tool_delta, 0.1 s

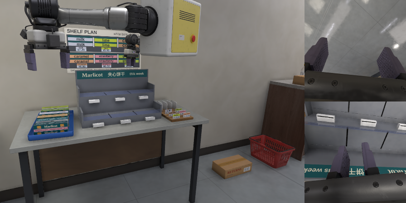R -151 126 1522, -3 100 -7, -74 -7 -67, 26. L -324 65 666, 0 100 0, 61 0 79, 94. Base. Camera 529, 1 25 97, 100 -3 0

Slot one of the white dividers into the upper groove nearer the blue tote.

R510450519501500506500 B500500500
